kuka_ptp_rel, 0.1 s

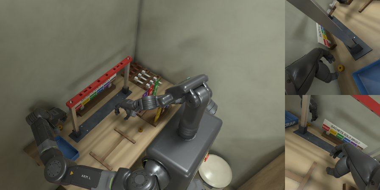R joints 28 46 -49 135 14 -80 66, 401 -138 89, 13 17 -98, 99 1 13, 39, tips 15 20 124, 24 74 125, 6 74 126, -10 40 66, -21 39 59. L joints 71 20 -65 47 96 -63 -77, 637 113 67, 20 -1 -98, -5 100 -2, 38, tips 15 -20 124, 23 -74 126, 7 -74 125, -10 -40 66, -21 -39 59. Torso joints 261. Base. Camera -45 472 1127, 32 -59 -74, -80 -59 11

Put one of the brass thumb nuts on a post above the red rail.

L: PTP_REL {A1 -0.09, A2 -1.26, A3 0.28, A4 -2.47, A5 0.15, A6 -0.04, A7 -1.91}
L: GRIP(38.1)
